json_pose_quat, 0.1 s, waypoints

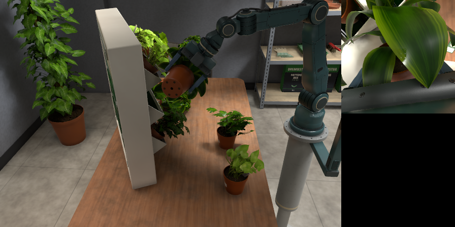R 519 196 480, 66 9 -74, -74 19 -64, 95. Camera 428 1042 878, 13 -84 -53, -99 -12 -5
{"arm": {"position": [0.519, 0.196, 0.480], "rotation": [0.302, -0.605, 0.711, -0.194], "gripper": 0.095}}

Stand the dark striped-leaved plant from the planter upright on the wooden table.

{"arm": {"position": [0.519, 0.195, 0.480], "rotation": [0.300, -0.605, 0.712, -0.195], "gripper": 0.087}}
